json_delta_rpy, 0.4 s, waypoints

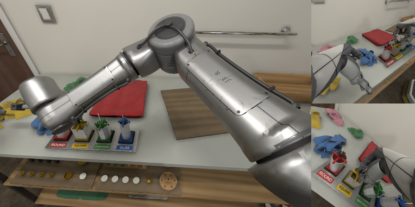R 605 181 118, 2 3 -100, 98 -17 2, 9, tips 16 36 134, 26 61 135, 7 62 135, -12 47 60. L 640 490 146, -26 -43 -87, -85 53 0, 104, tips 9 10 133, 25 -112 135, 7 -113 135, -11 -113 131. Base. Head -15 40. Camera 138 -18 536, 74 -20 -64, -26 -97 0

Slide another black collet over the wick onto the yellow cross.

{"right": {"position": {"x": 0.7, "y": -0.7, "z": -4.7}, "grip": 0.00, "thumb": {"thumb_x": -4.0, "thumb_y": 9.1, "thumb_z": -2.6}, "index": {"index_x": -1.0, "index_y": -4.0, "index_z": -1.2}, "middle": {"middle_x": -0.2, "middle_y": -4.8, "middle_z": -2.5}, "ring": {"ring_x": 0.5, "ring_y": -0.6, "ring_z": 0.1}}, "left": {"position": {"x": -0.1, "y": -0.2, "z": 0.0}, "rotation": {"roll": 0.5, "pitch": -0.1, "yaw": 0.0}}, "base": {"forward": -0.1, "left": -0.1, "turn_left": 0.0}}
